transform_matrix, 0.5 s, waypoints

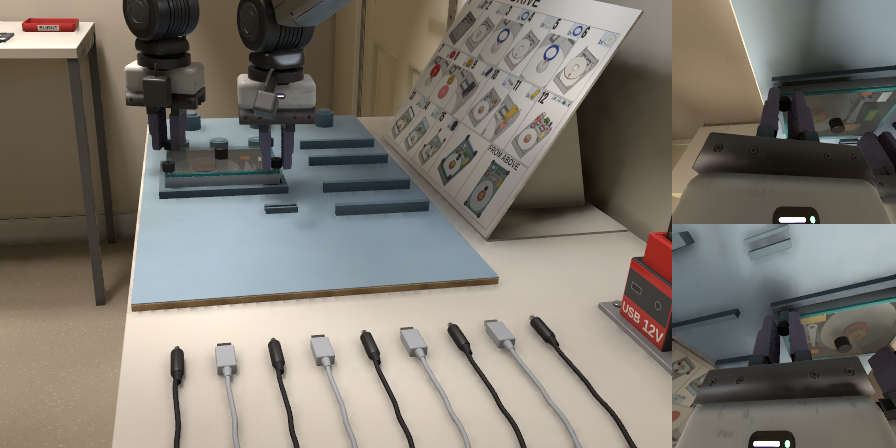R 59 21 56, 0 0 -100, -99 -17 0, 15. L -96 81 57, -1 0 -100, 100 -6 -1, 15. Base. Camera 144 -859 347, 0 92 -40, 100 2 3
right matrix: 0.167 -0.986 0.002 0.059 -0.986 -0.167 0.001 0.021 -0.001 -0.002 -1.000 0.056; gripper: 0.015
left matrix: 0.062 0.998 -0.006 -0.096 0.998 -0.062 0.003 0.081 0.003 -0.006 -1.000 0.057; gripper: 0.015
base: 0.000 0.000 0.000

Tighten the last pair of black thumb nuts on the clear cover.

right matrix: -0.322 -0.947 0.003 0.058 -0.947 0.322 0.001 0.021 -0.002 -0.002 -1.000 0.056; gripper: 0.000
left matrix: 0.532 0.847 -0.005 -0.096 0.847 -0.532 0.001 0.081 -0.002 -0.004 -1.000 0.057; gripper: 0.000
